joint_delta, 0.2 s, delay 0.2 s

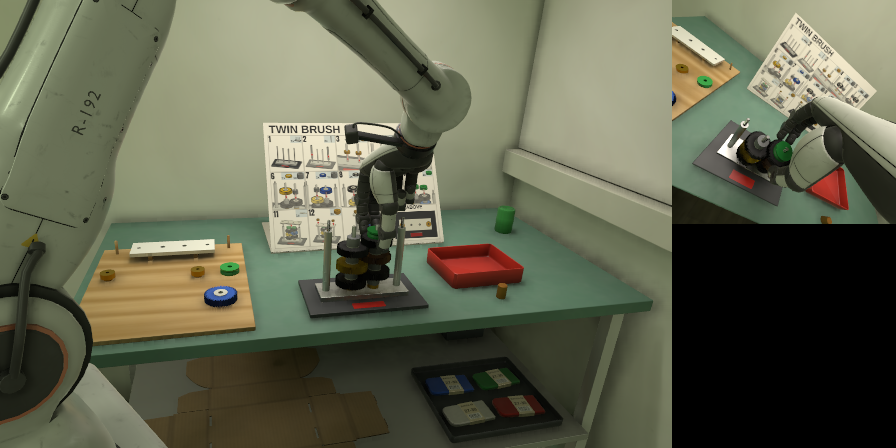R joints 2 22 97 28 57 -100, 664 103 131, 1 0 -100, 55 84 0, 54, tips 21 28 177, 34 103 178, 9 104 178, -14 57 94, -31 56 85. Torso joints 470. Base. Camera 8 -399 459, 69 63 -36, 69 -72 5

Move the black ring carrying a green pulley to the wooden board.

R500496497494505505482t501513497i499495499m500494498r500500494l502502494 B500500500
